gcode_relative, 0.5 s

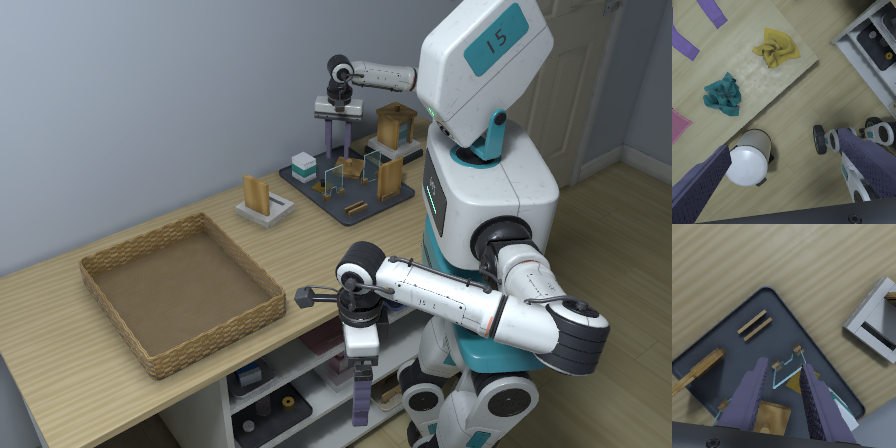R 296 -528 181, 1 -1 -100, 97 -23 1, 38. L 345 397 292, 0 0 -100, 0 -100 0, 128. Base. Camera 452 1139 1196, -7 -79 -60, -100 8 2

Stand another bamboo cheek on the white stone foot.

T1 G91 G1 X-111.0 Y-23.7 Z-4.1 A0.2 B-0.2 C-29.7 S38.5
